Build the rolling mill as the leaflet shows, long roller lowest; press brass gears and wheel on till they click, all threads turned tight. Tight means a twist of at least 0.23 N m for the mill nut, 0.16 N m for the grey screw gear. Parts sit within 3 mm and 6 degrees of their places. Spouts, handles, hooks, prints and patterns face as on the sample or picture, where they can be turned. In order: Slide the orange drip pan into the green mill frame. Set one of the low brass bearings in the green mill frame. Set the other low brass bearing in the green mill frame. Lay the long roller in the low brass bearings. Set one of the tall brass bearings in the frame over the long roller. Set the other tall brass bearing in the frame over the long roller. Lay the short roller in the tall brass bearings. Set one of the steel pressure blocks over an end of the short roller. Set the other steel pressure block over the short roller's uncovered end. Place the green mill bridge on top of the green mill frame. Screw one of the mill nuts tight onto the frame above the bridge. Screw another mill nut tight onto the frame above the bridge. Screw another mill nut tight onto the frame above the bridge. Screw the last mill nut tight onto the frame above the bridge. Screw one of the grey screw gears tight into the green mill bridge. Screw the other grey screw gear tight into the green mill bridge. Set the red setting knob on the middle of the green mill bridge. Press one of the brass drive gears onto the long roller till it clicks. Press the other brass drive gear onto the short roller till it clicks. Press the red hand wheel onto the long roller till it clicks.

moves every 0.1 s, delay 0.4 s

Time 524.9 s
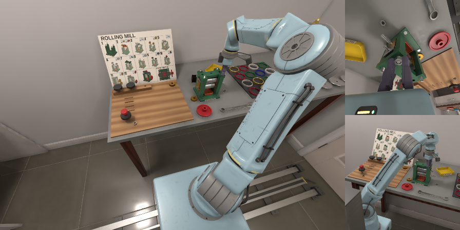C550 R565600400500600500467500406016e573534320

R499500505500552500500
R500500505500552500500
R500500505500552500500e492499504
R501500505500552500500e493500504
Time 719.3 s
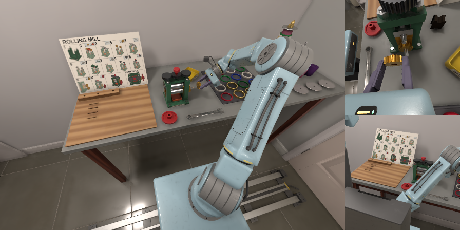C550 R534612400417553483476494597037e573545335

R498500499
hold
R500500500
R500500500
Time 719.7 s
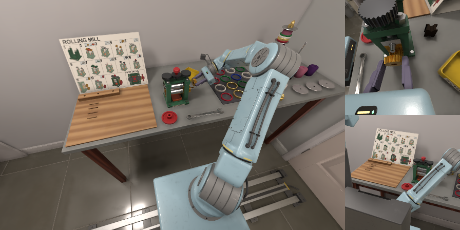C550 R529612405415549482476494597037e574551341

R497499499501500500500
R494499498
R493499497501500499500
R493499498
R493499498500500500500
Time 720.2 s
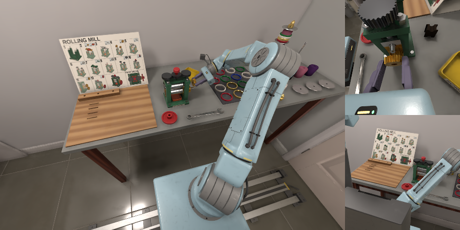C550 R528612405415549482476494597037e573550340

R493500498
R492500498
R490500498
R491500498
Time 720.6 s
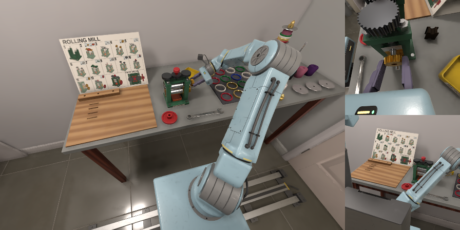C550 R525612404415550483476492597037e572549340

R492500498
R492500498
hold
R495500499
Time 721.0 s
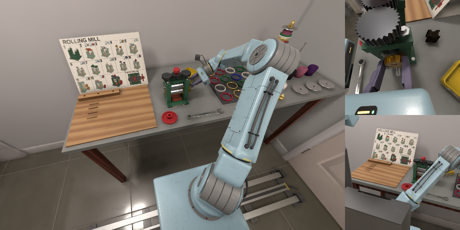C550 R521612403415550483476493597037e570548340

R499500500
R502500501
R504500501
R504500501
hold
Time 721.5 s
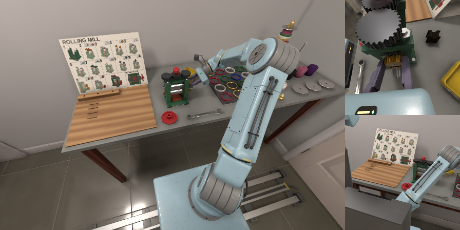C550 R521612403415551483476492597037e569547339

hold
R502501501500500500510
R502501501500500500508
hold
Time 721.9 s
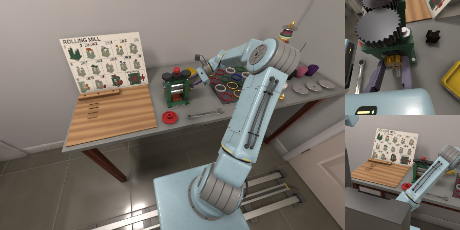C550 R522612403415550483476493597037e570548340

hold
hold
R502500501
R504500502
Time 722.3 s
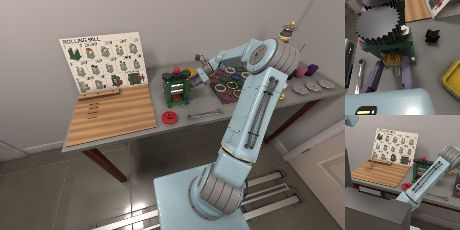C550 R522612403415550483476493597045e570548340

R511499502
R519497500500500500491
R522494490501500497500
R519492477503500493500
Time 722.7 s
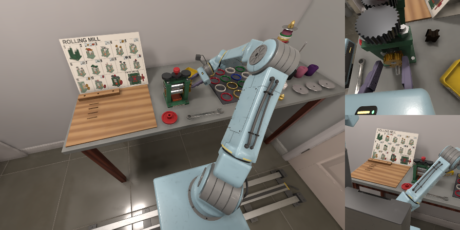C550 R523612403415550483476493597045e570548340

R510492466506499486500
R500496460508498479500
R487500458510497474500
R478504458511497471500
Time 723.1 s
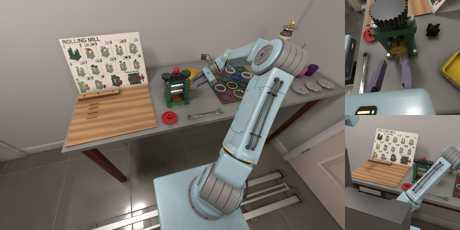C550 R531610400417553484476492597036e573547337

R471508463510496471500
R467510467510496471500
R466512473509497471500
R467512478508497473500
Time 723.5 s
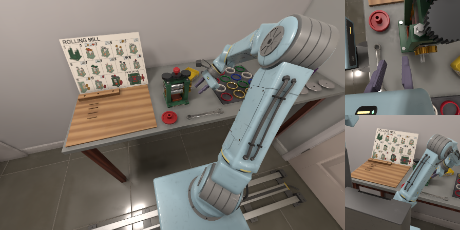C550 R529609383439579490470488595036e561530320

R468512482507497475500
R469511484506497477500
R470512486506497478500
R471513488505498481500
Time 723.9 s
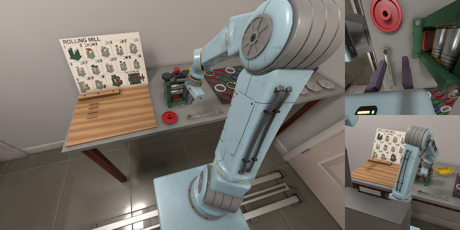C550 R514614370479598500460491591036e541519304

R474512491504499486500e481507513
R481511494502499492500
R490508497
R496504498
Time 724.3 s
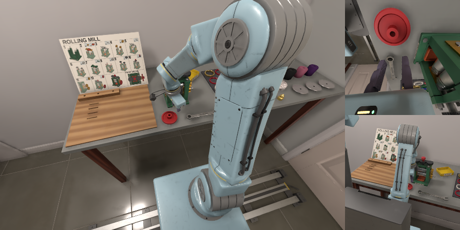C550 R501619363513599509453498588036e529518302

R499501499500500500500
hold
hold
R500504500
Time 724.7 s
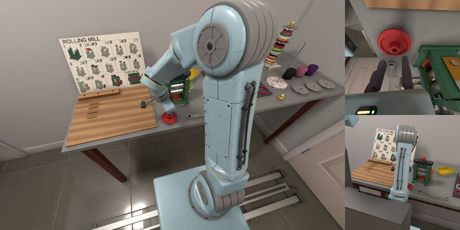C550 R494623361523597512452500588036e523521307

R499509500
R499513500
R500515500
R501513499
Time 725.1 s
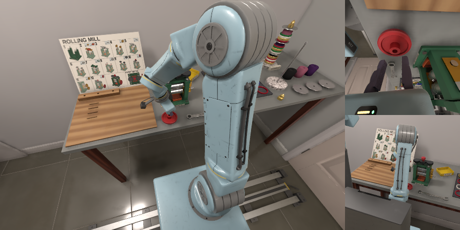C550 R494624360523597512452500588036e522521307

R501511498
R501508498
R500506499500500500464
R500504499
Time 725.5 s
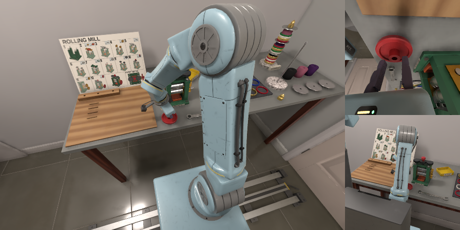C550 R493629360523597512452501588036e521522310

hold
hold
hold
hold
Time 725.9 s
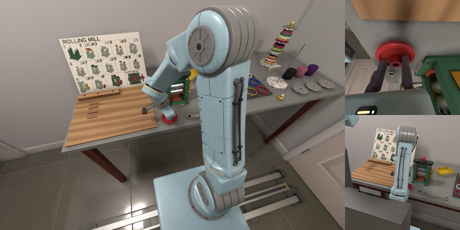C550 R494633360523597512452500588031e520523312

R500499501
R500495501
R502489500
R507484500500500501500
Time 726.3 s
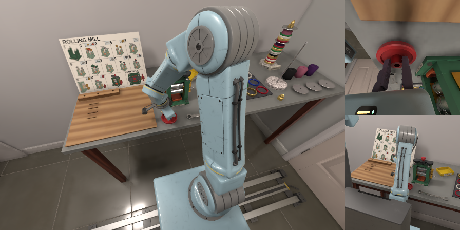C550 R494633360523597512452501588024e520523312

R513480501499501503500
R522480503497502509500
R529481505495502515500
R531485508494503520500
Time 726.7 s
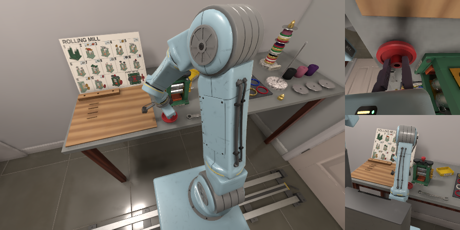C550 R494630360523597512452500588024e520523311

R529488510494503521500
R530490515493503522500
R531491517492503524500
R532493521491503526500
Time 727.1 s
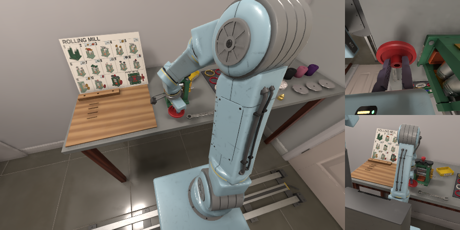C550 R504621361506600507455497589024e529519303

R535494525491504528500
R534497530490504528500
R532500533489503528500
R529503536488502528500
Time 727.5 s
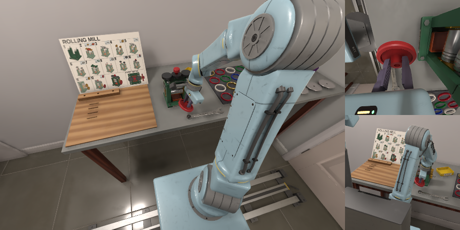C550 R518617368471596496462492592024e541519303

R524505536489502527500
R520507538489502526500
R516509540488502526500
R506511537489501522500
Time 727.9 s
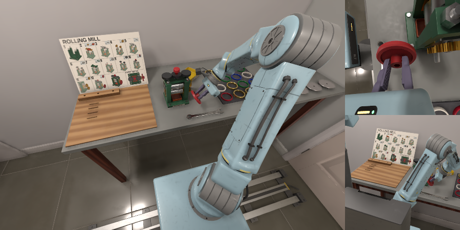C550 R533616381434573486471493595024e561529319

R497511530492501516500
R489509520496500510500
R486506509498500504500
R488502502499500501500
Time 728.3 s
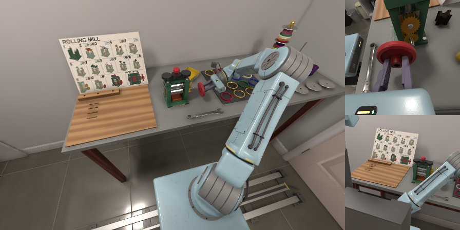C550 R541619398410539479476499597024e581552338

hold
hold
hold
R497499498
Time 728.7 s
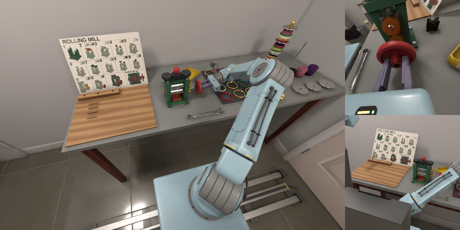C550 R538622405406526477477501597024e584567347

R494498497
R492499497
R492500497
R492500498
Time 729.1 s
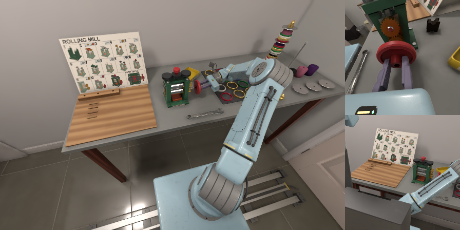C550 R537622405406526477477501597024e583566347

R492499498
R490500497
R490500497
R490500497
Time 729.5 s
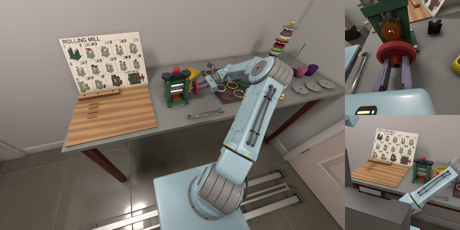C550 R533622404406526477477501597024e582564347

R491499498
R492499498
R491500498
R494500498
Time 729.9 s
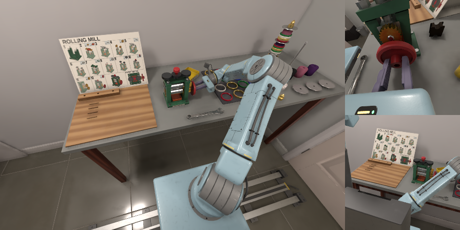C550 R529622403406526477477501597024e580563347

R498500499
R501500500
R503500501
R504500501
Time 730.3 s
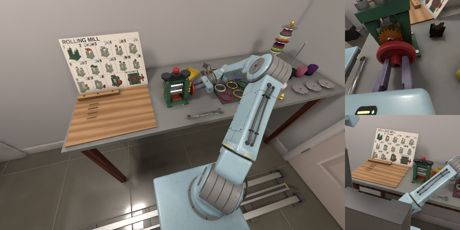C550 R528622403406526477477501597024e579562347

hold
hold
hold
R502500500500499500510
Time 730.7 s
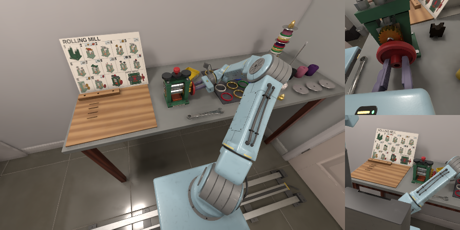C550 R529622403406526477477501597024e579562347

R502500500500499500509
R502500500500500500500
hold
R502500501
R503500502
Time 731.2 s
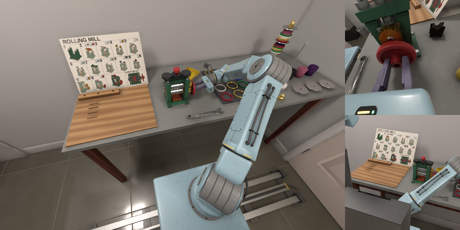C550 R529622403406526477476501597025e580563347

R508500503
R515499505
R523495506500500500522
R530488508
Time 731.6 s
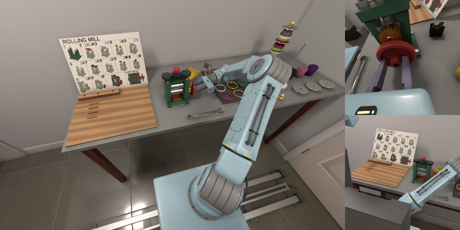C550 R529622403406526477476501597033e580563347

R531480508
R525476506
R515478504
R507484502
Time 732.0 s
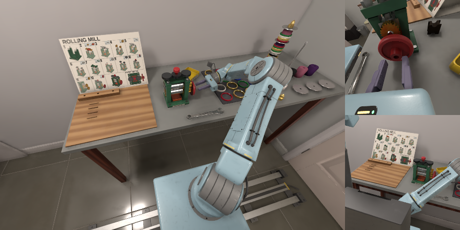C550 R536621405406526477476501597034e582565347

R502491501
hold
hold
hold
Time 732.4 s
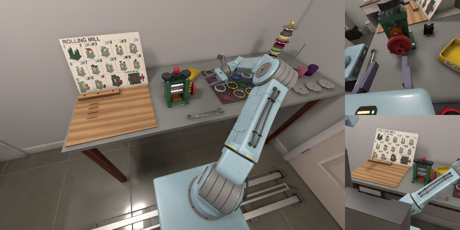C550 R547611408406526477476501597055e586566345

hold
hold
hold
hold
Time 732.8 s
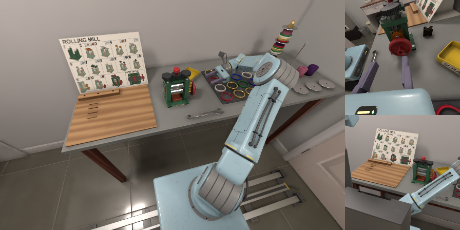C550 R547609408406526477476501597055e585565345

hold
hold
hold
hold
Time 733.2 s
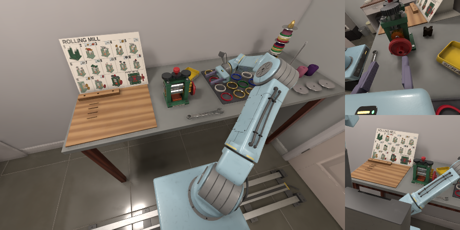C550 R547609408406526477476501597055e586565345

hold
hold
hold
hold
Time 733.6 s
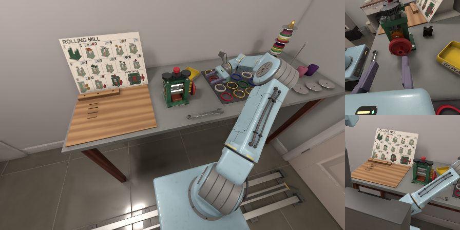C550 R547609408406526477476501597055e586565345

done
